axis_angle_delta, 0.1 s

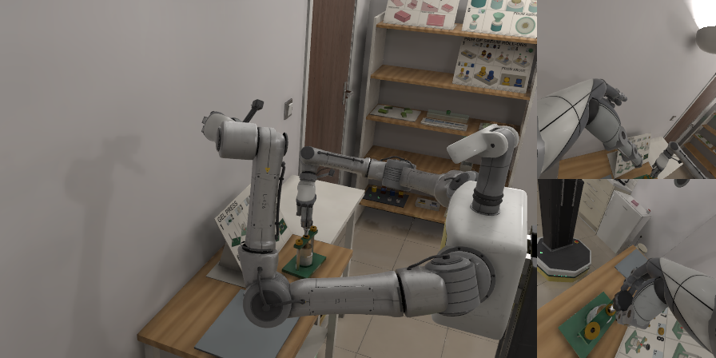R 637 -460 207, 0 0 -100, -19 98 0, 39, tips 14 23 134, 26 77 135, 7 78 135, -11 47 61. L 651 108 767, -4 -89 -45, -98 13 -16, 104, tips 9 10 133, 25 -112 135, 7 -113 135, -11 -113 131. Base. Camera 101 1242 1252, 34 -83 -44, -92 -39 3

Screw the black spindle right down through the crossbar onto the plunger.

right position: 0.0 0.0 -0.2; rotation: 0.62 0.41 0.67 0.4; gripper: 2.4; thumb: 0.0 1.2 -0.2; index: 0.0 -0.6 -0.1; middle: 0.0 -0.7 -0.2; ring: 0.0 0.0 0.0
left rotation: -1.00 0.09 0.03 0.1
base: 0.0 0.0 0.0
